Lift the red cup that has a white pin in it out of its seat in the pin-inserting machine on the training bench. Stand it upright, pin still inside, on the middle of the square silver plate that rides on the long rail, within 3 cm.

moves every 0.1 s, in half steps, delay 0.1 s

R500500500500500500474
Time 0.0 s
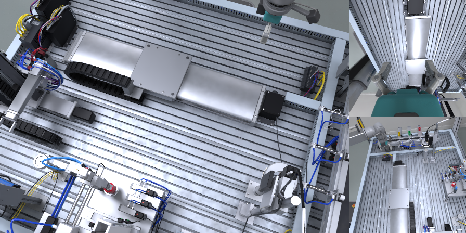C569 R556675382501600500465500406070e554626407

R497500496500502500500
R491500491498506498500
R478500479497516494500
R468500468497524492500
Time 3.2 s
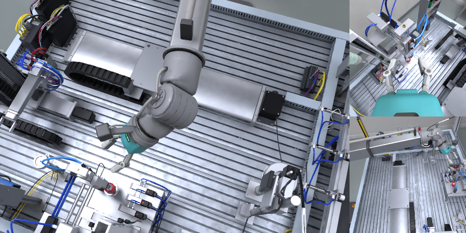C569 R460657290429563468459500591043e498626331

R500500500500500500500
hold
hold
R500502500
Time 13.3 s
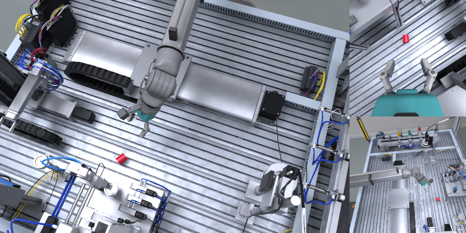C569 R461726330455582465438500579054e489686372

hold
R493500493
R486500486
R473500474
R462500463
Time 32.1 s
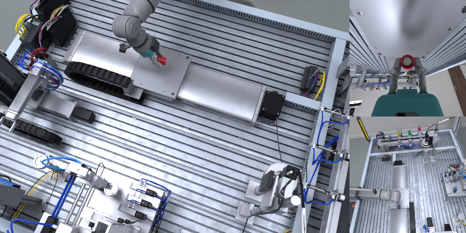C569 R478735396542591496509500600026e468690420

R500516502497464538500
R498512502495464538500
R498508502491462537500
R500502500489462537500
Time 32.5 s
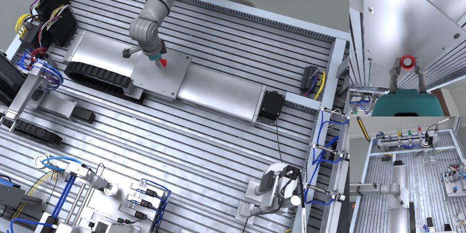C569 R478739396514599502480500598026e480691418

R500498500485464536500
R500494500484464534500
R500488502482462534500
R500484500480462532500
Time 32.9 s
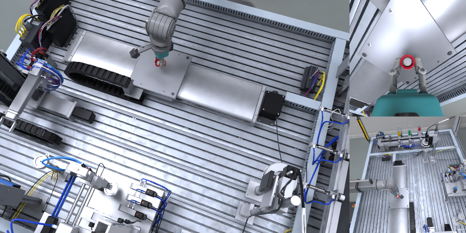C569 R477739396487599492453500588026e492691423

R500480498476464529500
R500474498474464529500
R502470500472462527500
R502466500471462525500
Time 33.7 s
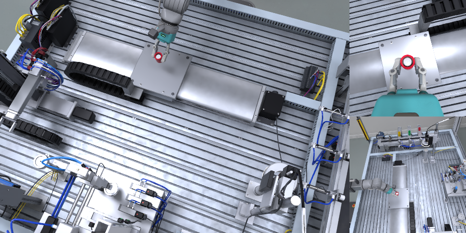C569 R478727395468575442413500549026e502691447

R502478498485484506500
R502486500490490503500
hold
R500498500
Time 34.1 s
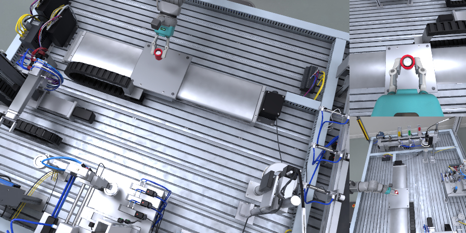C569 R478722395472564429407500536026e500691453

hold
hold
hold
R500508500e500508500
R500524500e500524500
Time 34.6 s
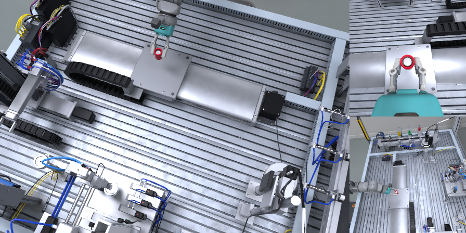C569 R478722395473564428407500536026e500691454

R500540500e500538500
R500552500e498544498
R500554500e499544496
R500552500e498544498
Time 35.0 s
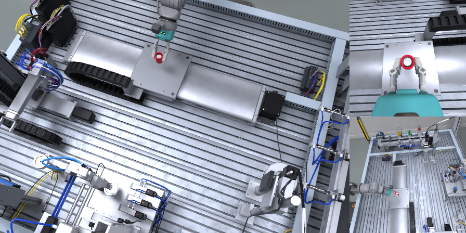C569 R478730395473565429407501536026e500698453

R500552500e500542498
R500550500e500542500
R500540500e501542504
R502524500e501530504
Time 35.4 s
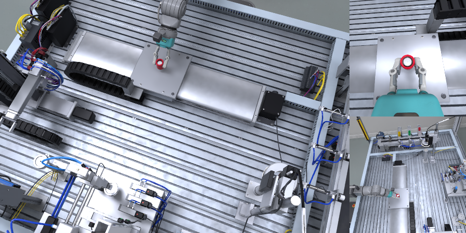C569 R478740395473566429407500536026e500708453

hold
hold
hold
hold
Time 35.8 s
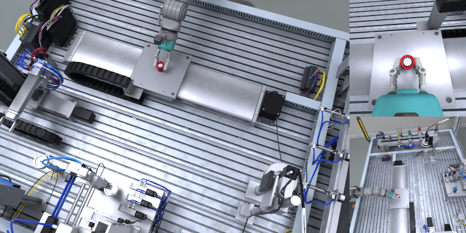C569 R478743395473564428407501536026e500712454

hold
R500502500
R500504500
R500504500
R500506500e500506500
R500508500e500510500
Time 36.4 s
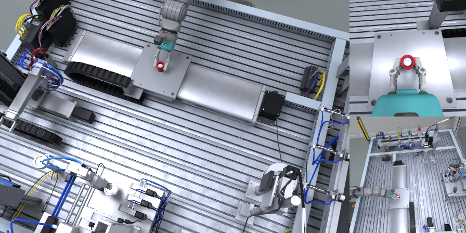C569 R478744395473564428407500536026e500712454

R500500500
hold
hold
hold
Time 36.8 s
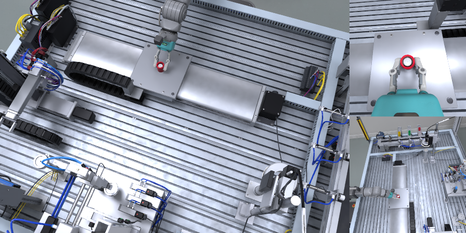C569 R478744395473564428407500536026e500713454

hold
R500500500500500500529
hold
hold
hold
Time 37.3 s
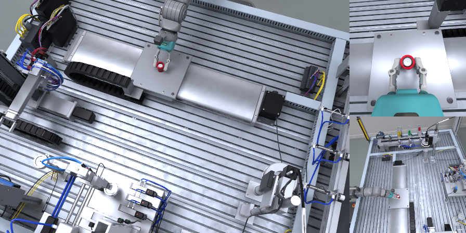C569 R478744395473564428407501536031e500713454

hold
hold
hold
hold
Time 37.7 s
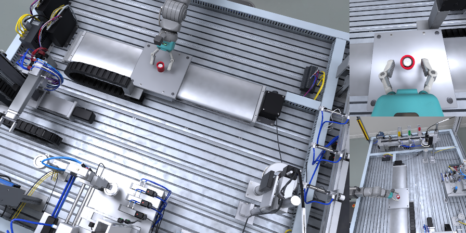C569 R478744395473564428407501536055e500713454

R500498500
R500490500e500490500
R500476500e500476500
R500460500e500464500
R500448500e502458502
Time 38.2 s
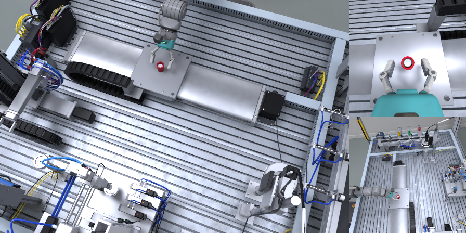C569 R478739395473564428407501536055e500708454

R500442500e501456504
R500446500e502456502
R500448500e502458502
R500448500e500458500
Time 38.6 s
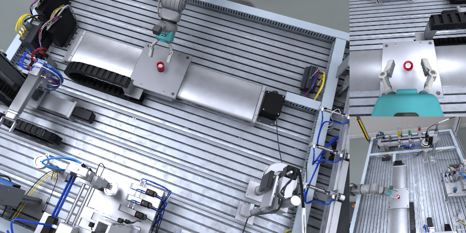C569 R478729395472563427407501536055e500700454

R500450500e500458500
R500456500e500458498
R500466500e499462496
hold
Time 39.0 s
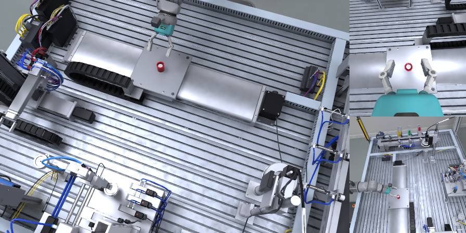C569 R478720395472564428407501536055e500690454

hold
hold
hold
hold
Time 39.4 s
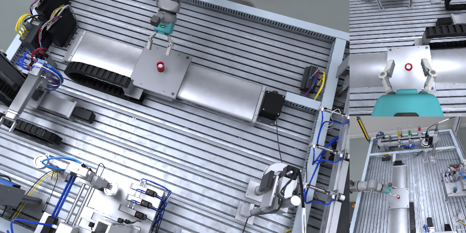C569 R478719395473564428407501536055e500688454

hold
hold
hold
hold
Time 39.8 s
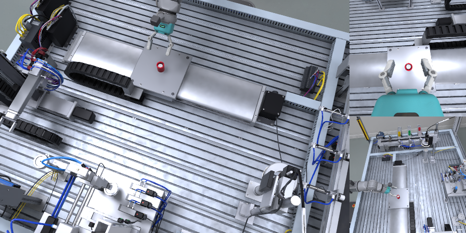C569 R478719395473564428407501536055e500688454

hold
hold
hold
hold
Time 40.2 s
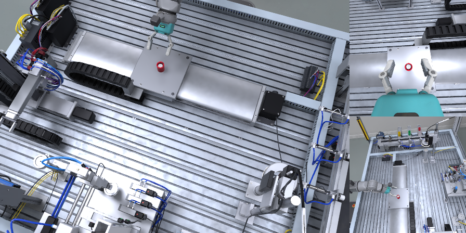C569 R478719395473564428407501536055e500688454

done
